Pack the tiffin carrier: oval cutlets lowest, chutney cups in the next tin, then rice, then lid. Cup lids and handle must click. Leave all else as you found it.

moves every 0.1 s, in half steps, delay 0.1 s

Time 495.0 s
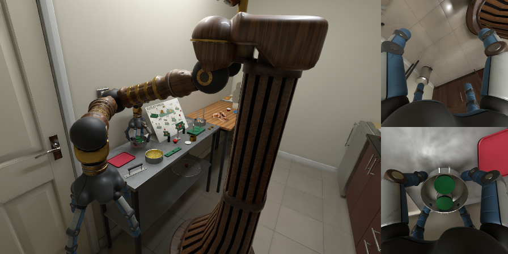C523 R417660560500600500400500507114t500433679i567500679m500567679r433500679e498554616 L446619351500600500532500595196t500610679i610500679m500390679r390500679e424557451

hold
hold
hold
R504478500
R508456501
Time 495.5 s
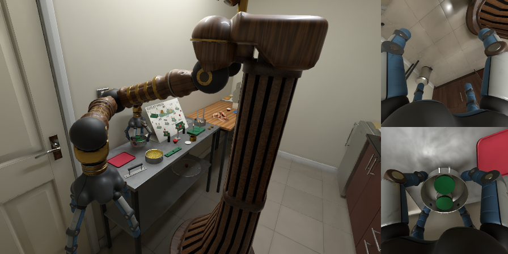C523 R417659560500600500400500507114t500433679i567500679m500567679r433500679e498554616 L446619351500600500532500595196t500610679i610500679m500390679r390500679e424557451

R523432509500504500500
R544420517500510500500e532458536
R568432526500516500500r513499498e551462544
R589456534500518500500e571480546
R598474537498520500500e583488546
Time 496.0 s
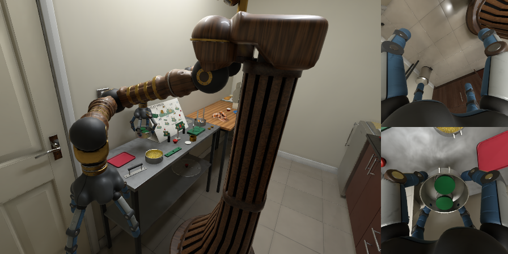C523 R429642564499600500401499516114t500433679i567500679m500567679r433500679e507545625 L446619351500600500532500595196t500610679i610500679m500390679r390500679e424557451

R600480542498520498500e588488542
R598482545500520498500e590490536
R595484549500520498500e595486533
R592484555500520498500
R588482560500520498500
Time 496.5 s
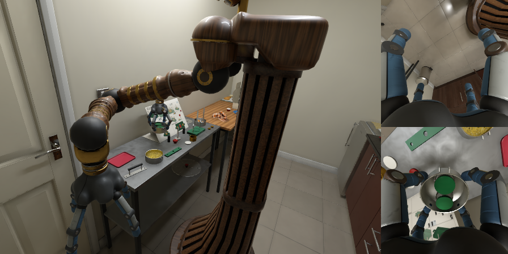C523 R455638577499600500406499535114t500433679i567500679m500567679r433500679e534541637 L446619351500600500532500595196t500610679i610500679m500390679r390500679e424557451

R581480568500520498500
R578480571500520498500e601470514
R576480573500520498500e598468507
R572480575500520498500e597472501
R570480576500520498500e595470497
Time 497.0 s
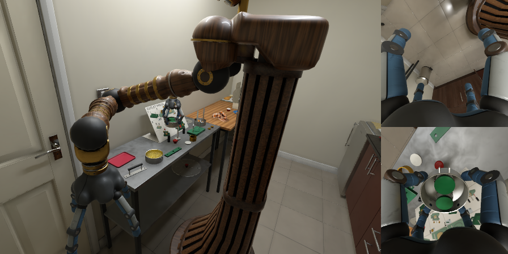C523 R477633597499600500415499552114t500433679i567500679m500567679r433500679e565535642 L446619351500600500532500595196t500610679i610500679m500390679r390500679e424557451

R572480577500520498500e594472491
R572480575500518500500e592474484
R572478575500520500500e585470481
R572478575500520498500e579474479
R570478576500520498500e575474476
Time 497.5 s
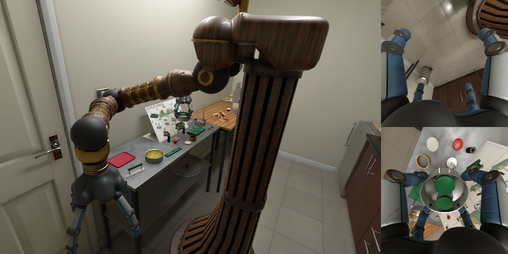C523 R497628619499600499426500568114t500433679i567500679m500567679r433500679e593527638 L446619351500600500532500595196t500610679i610500679m500390679r390500679e424557452

R570480574500520500500e569474474
R570480574502520500500e561478473
R572478577502520498500e559476473
R572478577500520498500e549476475
R568478578502520500500e530448481
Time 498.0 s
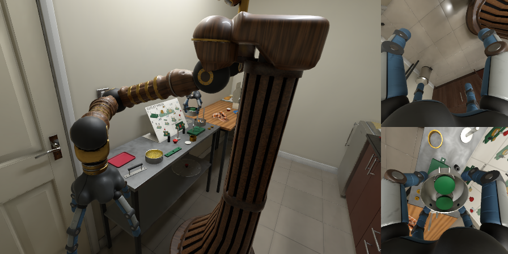C523 R517623641500600499441501581114t500433679i567500679m500567679r433500679e614520630 L446618351500600500532500595196t500610679i610500679m500390679r390500679e424557452

R561478581502520500500e507416491
R553478586500520500500e492420497
R544478592500520500500e492452499
R537478597502518498500e492482503
R533480598502518498500e485498508
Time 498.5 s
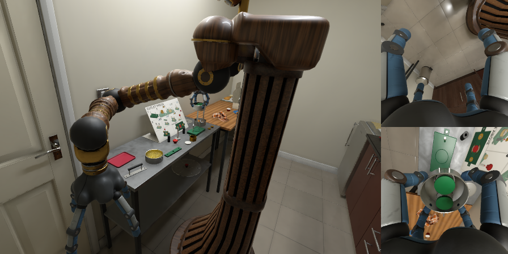C523 R531618666499600499458501591114t500433679i567500679m500567679r433500679e618504626 L446619351500600500532500595196t500610679i610500679m500390679r390500679e424557452

R527480600502520500500e481506512
R521484595502520500500e474516517
R517508576502518498500e472526519
R512534554502516498500e472536519
R507538527502510500500e480534514
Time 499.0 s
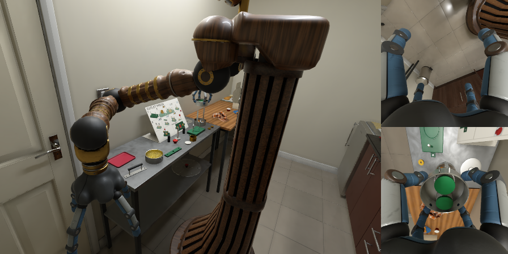C523 R538619693500600498476501597114t500433679i567500679m500567679r433500679e612509630 L446619351500600500532500595196t500610679i610500679m500390679r390500679e424557451

R503528506502506500500e489520507
R502512496
R501500494
hold
Ri487499498r513498498
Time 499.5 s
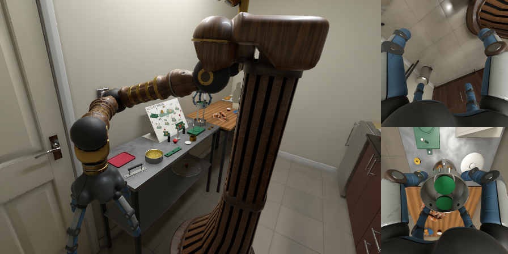C523 R538623694499600499479501598114t500433679i567500679m500567679r433500679e611512631 L446619351500600500532500595196t500610679i610500679m500390679r390500679e424557451

hold
hold
R500496496
hold
hold
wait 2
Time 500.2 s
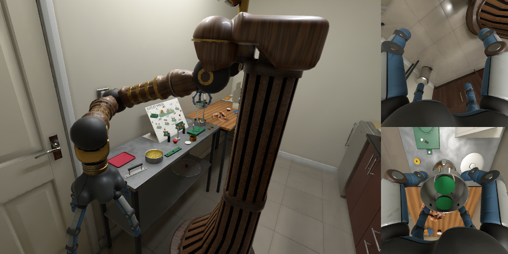C523 R538623694499600499479501598114t500433679i566500679m500567679r433500679e611512631 L446619351500600500532500595196t500610679i610500679m500390679r390500679e424557451

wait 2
R501504494
R501516492
R501528494502500500500
R502538496
R500542498e489530507
